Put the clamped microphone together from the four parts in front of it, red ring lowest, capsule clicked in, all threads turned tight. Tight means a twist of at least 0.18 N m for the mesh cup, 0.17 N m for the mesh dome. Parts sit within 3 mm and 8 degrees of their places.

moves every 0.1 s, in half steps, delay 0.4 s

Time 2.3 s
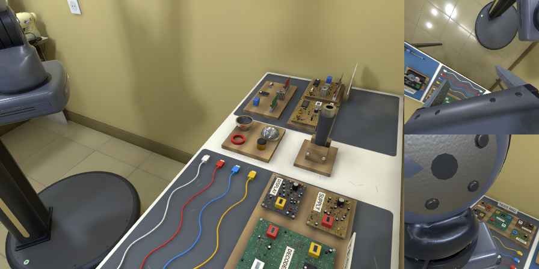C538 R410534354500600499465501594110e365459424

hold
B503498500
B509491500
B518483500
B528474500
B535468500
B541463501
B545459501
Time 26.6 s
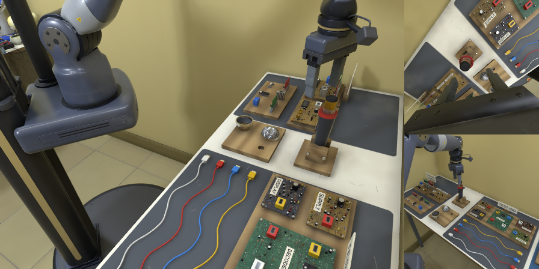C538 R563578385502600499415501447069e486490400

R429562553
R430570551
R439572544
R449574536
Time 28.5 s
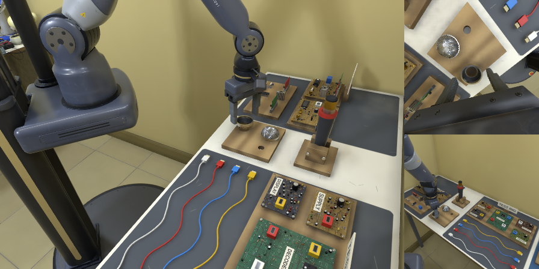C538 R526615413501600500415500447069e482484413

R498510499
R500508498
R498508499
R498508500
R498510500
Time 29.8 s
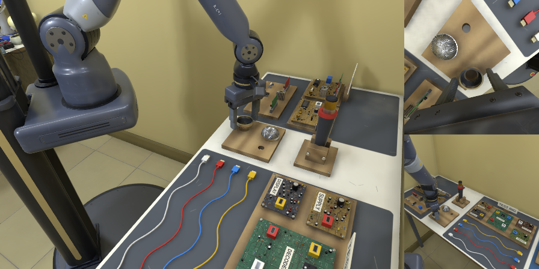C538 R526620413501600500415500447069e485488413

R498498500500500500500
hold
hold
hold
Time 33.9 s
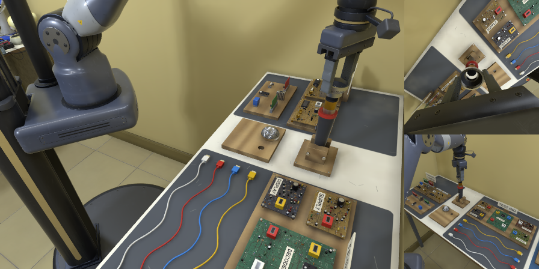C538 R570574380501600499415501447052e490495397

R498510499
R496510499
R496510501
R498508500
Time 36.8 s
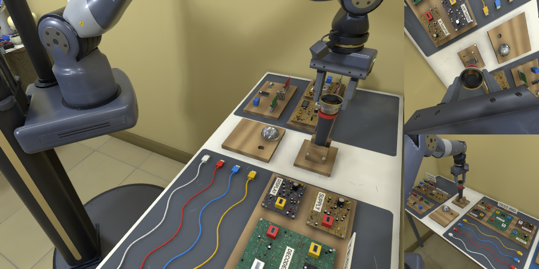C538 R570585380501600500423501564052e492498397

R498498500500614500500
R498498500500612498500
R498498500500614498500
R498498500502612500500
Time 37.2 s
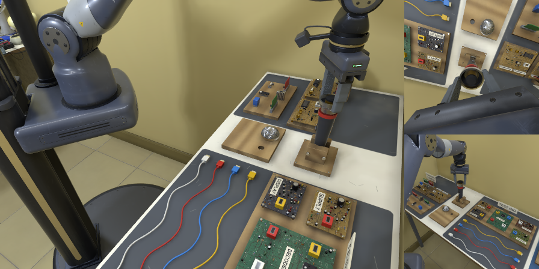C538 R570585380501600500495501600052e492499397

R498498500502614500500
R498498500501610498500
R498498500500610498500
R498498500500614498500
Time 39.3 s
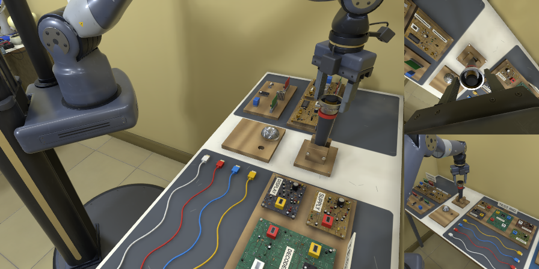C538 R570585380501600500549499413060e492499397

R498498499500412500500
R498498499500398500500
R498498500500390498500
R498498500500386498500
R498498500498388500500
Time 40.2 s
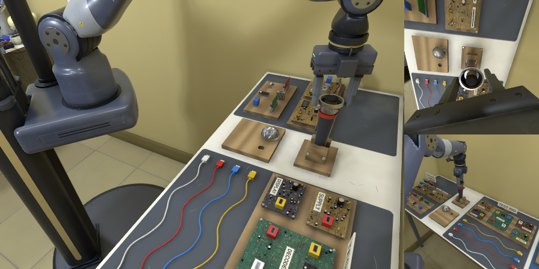C538 R570585380502600500600498498060e492498397

R498498500500386500500
R498498500498388500500
R498498500498388500500
R498498500500388500500
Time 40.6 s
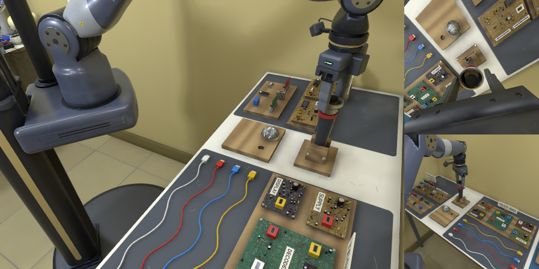C538 R570585380501600500576499565060e492498397

R498498500500386500500
R496498501500388500500
R498498500500390500500
R498498499498386500500
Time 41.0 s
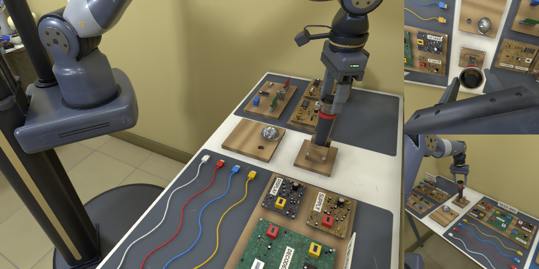C538 R570585380501600499493501600060e492498397

R498500499498386500500
R498498500500386500500
R498498500500392500500
R498498500500402500500
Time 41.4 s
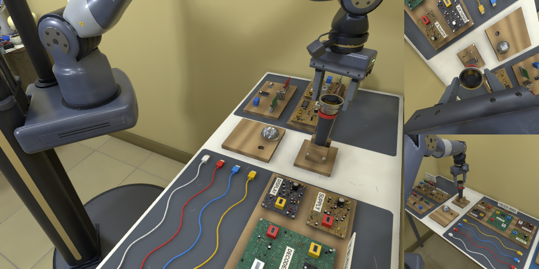C538 R570585380501600500421501562060e492498397

R498498500500420500500
R498498500500454500500
hold
hold
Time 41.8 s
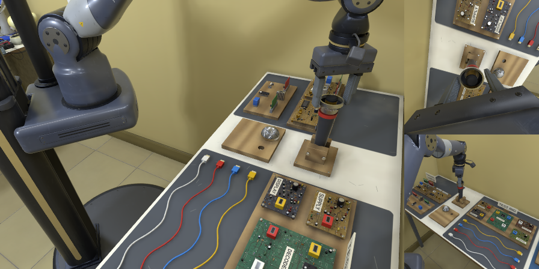C538 R570585380501600500401501484060e492499397

hold
R498498500500500500486
hold
hold
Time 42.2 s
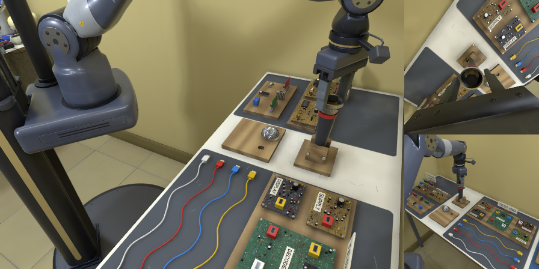C538 R570585380501600500415501448060e492499397

hold
hold
R498498500500500498493
R498500500500518498504
R498500500500548500500
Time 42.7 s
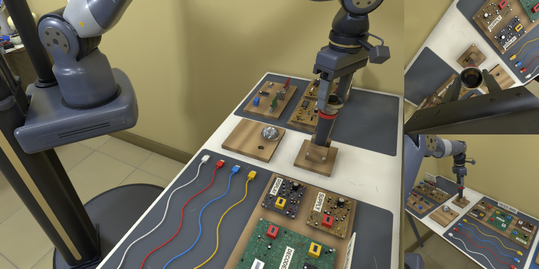C538 R570585380501600500415500448052e492499397

R498500500502578500500
R498500500502600500500
R498500500500610500500
R498500500500610498500
R498500500500610498500
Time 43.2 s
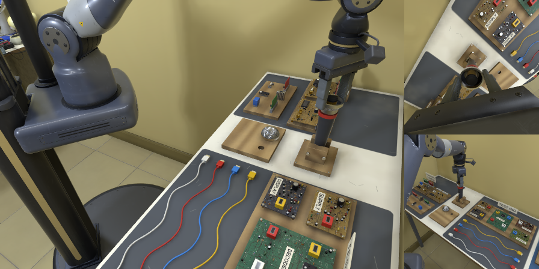C538 R570585380501600499408501462052e492498397

R498500500500612498500
R498500500501614498500
R498500500501612498500
R496500501500614500500
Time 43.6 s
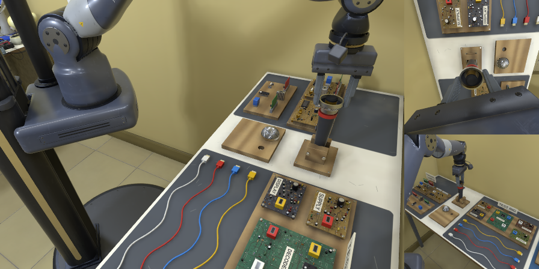C538 R570585380501600500404501528052e492499397

R496500501500612500500
R496500501500614500500
R496500501500612500500
R496500501502612500500
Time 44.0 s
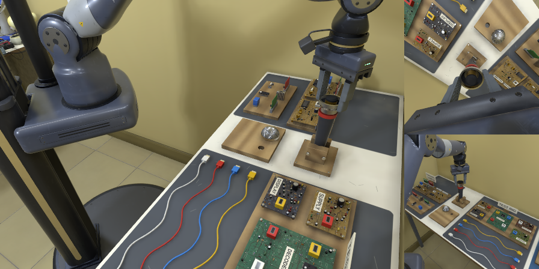C538 R570585380502600500466501594052e492498397

R496500501502614500500
R496500501502612500500
R496500501502612500500
R496500501502612500500
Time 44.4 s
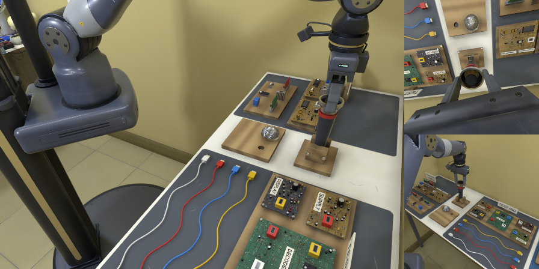C538 R570585380501600499546500589052e492498397

R498498500501612498500
R498498500500612498500
R498498500500612498500
R498498500500602498500
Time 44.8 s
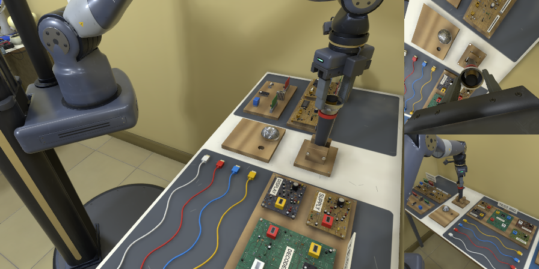C538 R570585379501600499597499525052e492499397

R498498500500592498500
R498498500500564498500
R498498500500530498500
hold
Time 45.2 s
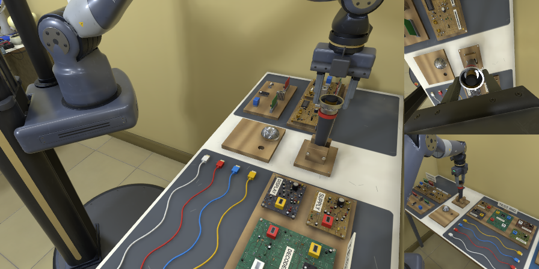C538 R570585379501600500583499445052e492499397

hold
R498498500500500500510
R498498500500500500508
hold
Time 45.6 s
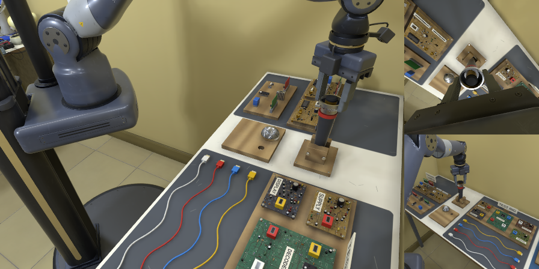C538 R570585380501600500549499413052e492499397

hold
R498498500500494498500
R498498500500466498500
R498498500500436500500
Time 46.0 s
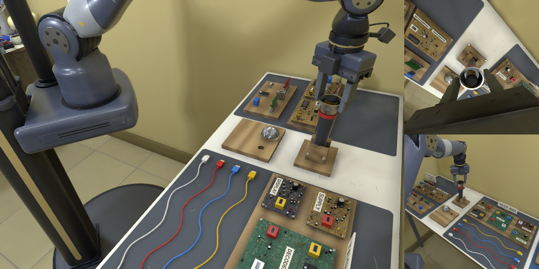C538 R570585380501600500548500412060e492499397

R498500500500410500500
R498500500500396500500
R498498499500390500500
R498498499498388500500
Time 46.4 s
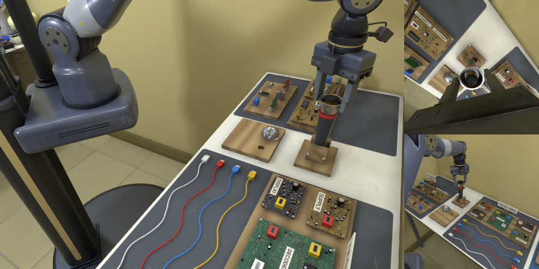C538 R570585380501600500557499418060e492498397

R498498500498390500500
R498498500500388500500
R498498500500388500500
R498498499500386500500
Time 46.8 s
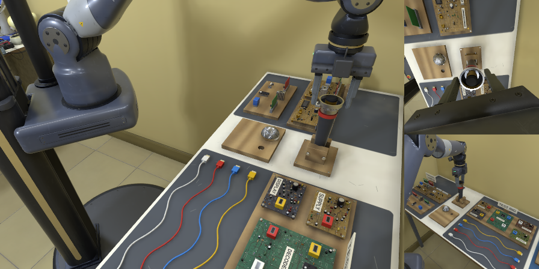C538 R570585380501600500594499467060e492498397

R498498500500386500500
R498498500500386500500
R498498500500388500500
R498498500498390500500
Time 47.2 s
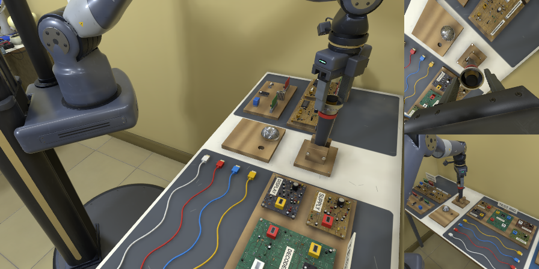C538 R570585380501600500583499556060e492498397

R498498500498388500500
R498498500500386500500
R498498499500388500500
R498500499500386500500
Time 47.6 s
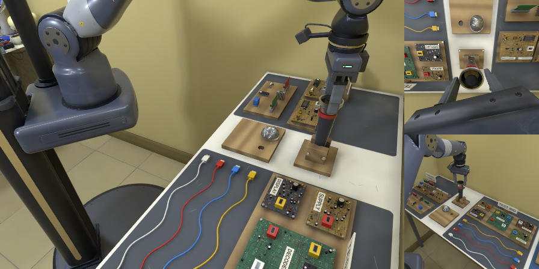C538 R570585380501600500514500599060e492498397

R498498500500388500500
R498498500500388500500
R498498500498390500500
R498498500498390500500
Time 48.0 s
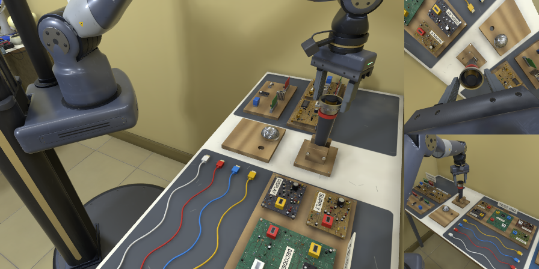C538 R570585380501600500435501576060e492498397

R498498500500400500500
R498498500500420500500
R498498499500454500500
R498498500500482500500
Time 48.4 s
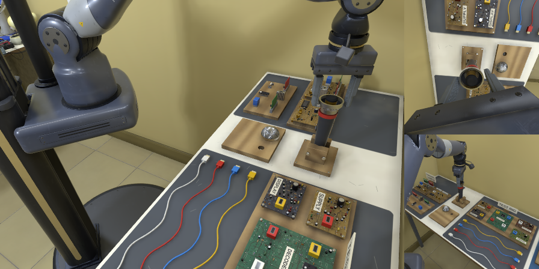C538 R570585380501600500400501505060e492499397

hold
hold
R498498500500502498486
hold
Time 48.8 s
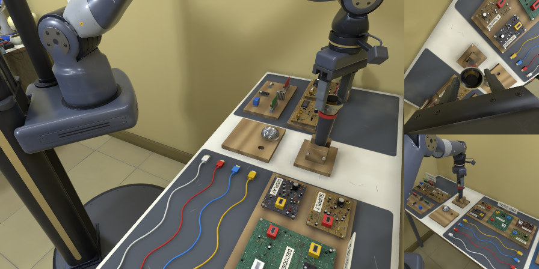C538 R570585380501600499413500450060e492499397

hold
hold
R498498500500506500500
R498500500500532500493
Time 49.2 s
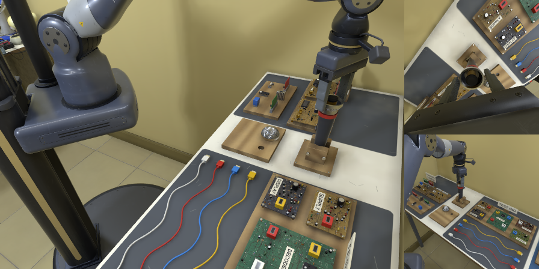C538 R570585380501600499415501448057e492498397

R498500500502564500504
R498500499502588500500
R498500499500604500500
R498500499500610500500
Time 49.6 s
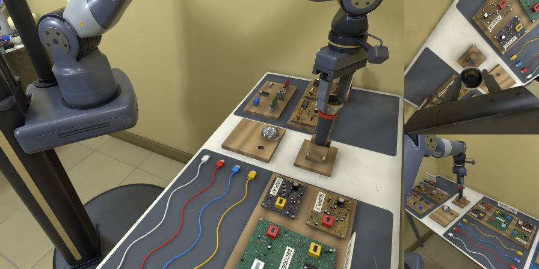C538 R570585380501600499414501448052e492498397

R498500500500612500500
R498500500500614500500
R498500500500614498500
R496500501500614498500
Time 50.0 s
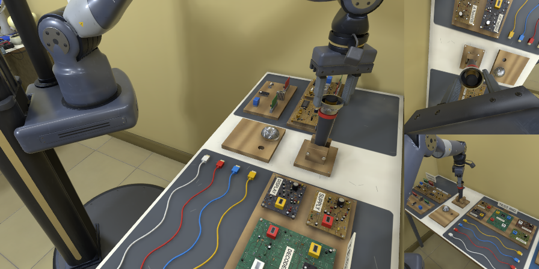C538 R570585380501600500400501507052e492499397

R496500499500612498500
R496500499500612500500
R496500501500612500500
R496500501500614500500
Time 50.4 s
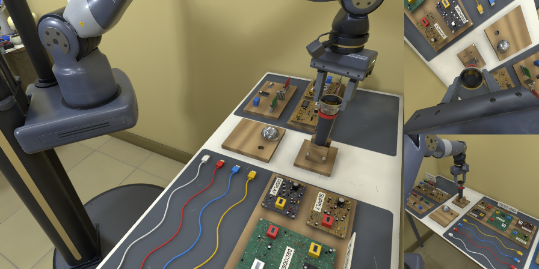C538 R570585380501600500438501579052e492499397

R496500501502612500500
R496500501502612500500
R496500501502612500500
R496500501502614500500
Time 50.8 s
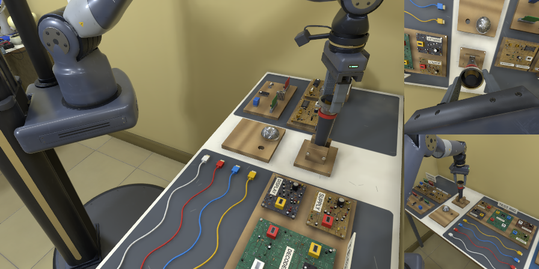C538 R570585380501600499517500599052e492499397

R496500501501612498500
R496500501500612498500
R498500500500612500500
R498498500502610500500
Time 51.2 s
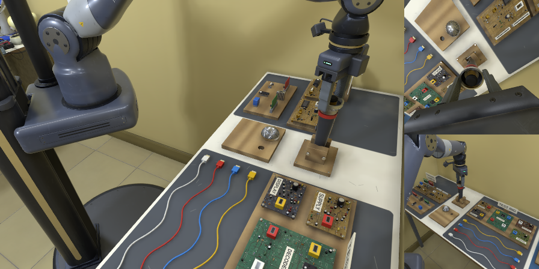C538 R570585379501600499585500553052e492499397

R498498500501612498500
R498498500500598498500
R498498500500580500500
R498498500500548500500
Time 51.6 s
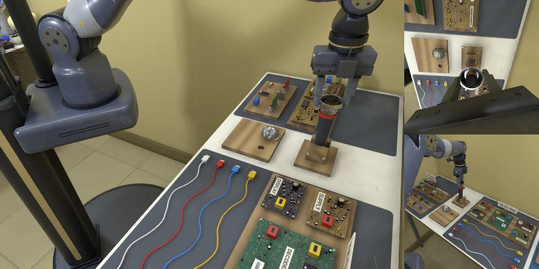C538 R570586379501600499596499473052e492499397

hold
hold
hold
R498498500500500500510
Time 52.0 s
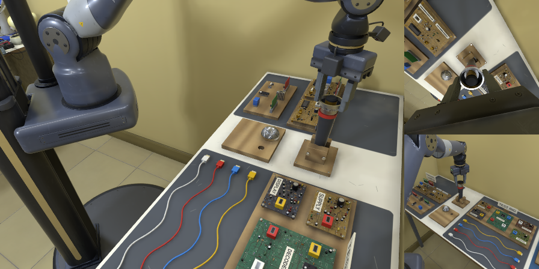C538 R570586380501600500560499420052e492499397

R498498500500500500508
hold
hold
R498500500500482500500
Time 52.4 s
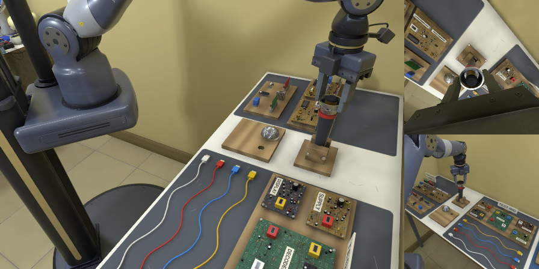C538 R570586380501600500548499412052e492499397

R498500500500452500500
R498498500500424500500
R498498500500406498500
R498498500500398498500
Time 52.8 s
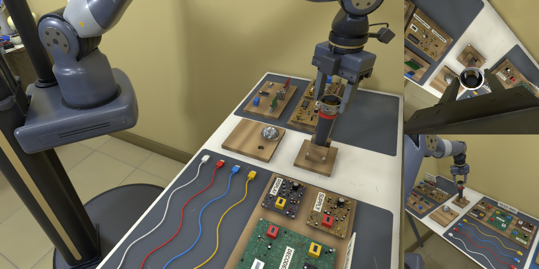C538 R570586380501600500549499413060e492499397

R498498499500396500500
R498498499500398500500
R498498500500396500500
R498498500498398500500
